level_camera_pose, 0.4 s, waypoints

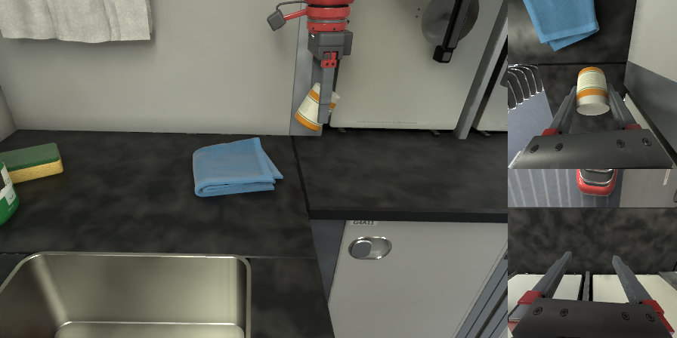R 452 146 521, 0 100 0, -100 0 9, 80. L 124 225 573, 4 100 -1, -7 1 100, 51. Camera 324, 1 53 85, 100 -3 0
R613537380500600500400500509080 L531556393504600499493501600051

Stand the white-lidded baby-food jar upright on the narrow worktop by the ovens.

L557561395539592497505501600041
